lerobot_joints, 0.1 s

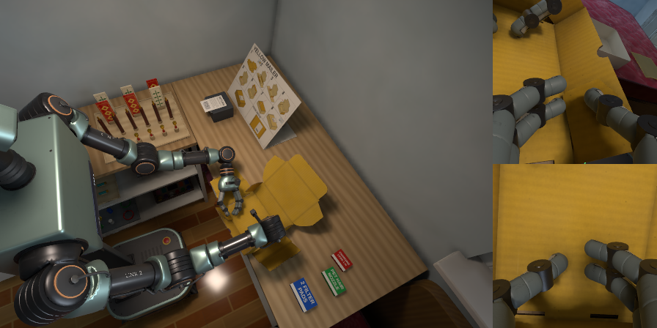R joints 32 -2 65 15 -97 -17, 584 -152 20, 0 29 -96, 94 33 10, 14, tips 0 -15 143, 12 17 146, -12 16 145. L joints 29 -8 49 58 -93 13, 501 -51 39, -22 -89 -40, -91 4 41, 16, tips 0 17 146, 12 -16 146, -12 -16 146. Torso joints 737. Base. Camera 381 -410 1082, 22 45 -86, 93 -37 4
{"right_j1.pos": 32.3, "right_j2.pos": -2.0, "right_j3.pos": 65.2, "right_j4.pos": 15.4, "right_j5.pos": -96.8, "right_j6.pos": -17.2, "right_grip.pos": 11, "right_thumb_x.pos": 0.0, "right_thumb_y.pos": -15.0, "right_thumb_z.pos": 143.1, "right_index_x.pos": 11.5, "right_index_y.pos": 16.9, "right_index_z.pos": 145.9, "right_middle_x.pos": -11.5, "right_middle_y.pos": 16.2, "right_middle_z.pos": 144.8, "left_j1.pos": 29.1, "left_j2.pos": -8.4, "left_j3.pos": 49.3, "left_j4.pos": 57.8, "left_j5.pos": -92.8, "left_j6.pos": 13.0, "left_grip.pos": 13, "left_thumb_x.pos": 0.0, "left_thumb_y.pos": 17.3, "left_thumb_z.pos": 145.6, "left_index_x.pos": 11.5, "left_index_y.pos": -15.7, "left_index_z.pos": 146.5, "left_middle_x.pos": -11.5, "left_middle_y.pos": -15.8, "left_middle_z.pos": 146.4, "t1.pos": 737.4, "forward.pos": 0.0, "left.pos": 0.0, "turn_left.pos": 0.0}

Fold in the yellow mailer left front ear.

{"right_j1.pos": 32.3, "right_j2.pos": -1.8, "right_j3.pos": 63.0, "right_j4.pos": 15.5, "right_j5.pos": -95.5, "right_j6.pos": -17.4, "right_grip.pos": 14, "right_thumb_x.pos": 0.0, "right_thumb_y.pos": -18.4, "right_thumb_z.pos": 145.0, "right_index_x.pos": 11.5, "right_index_y.pos": 17.4, "right_index_z.pos": 145.8, "right_middle_x.pos": -11.5, "right_middle_y.pos": 16.9, "right_middle_z.pos": 146.1, "left_j1.pos": 28.4, "left_j2.pos": -8.4, "left_j3.pos": 51.4, "left_j4.pos": 57.2, "left_j5.pos": -92.8, "left_j6.pos": 17.0, "left_grip.pos": 13, "left_thumb_x.pos": 0.0, "left_thumb_y.pos": 17.6, "left_thumb_z.pos": 145.5, "left_index_x.pos": 11.5, "left_index_y.pos": -16.1, "left_index_z.pos": 147.0, "left_middle_x.pos": -11.5, "left_middle_y.pos": -16.4, "left_middle_z.pos": 146.9, "t1.pos": 736.6, "forward.pos": 0.0, "left.pos": 0.0, "turn_left.pos": 0.0}
